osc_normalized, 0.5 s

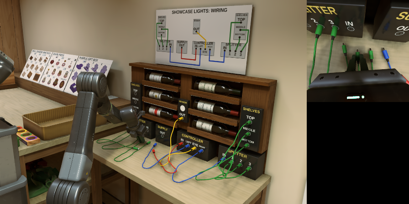R 655 240 797, 52 11 -85, 20 -98 0, 11. Base. Camera -347 -797 1414, 70 66 -26, 69 -72 1

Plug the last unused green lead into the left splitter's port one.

[0.026, 0.182, 0.378, -0.003, 0.002, -0.039, 0.99, 0.000, 0.000, 0.000]
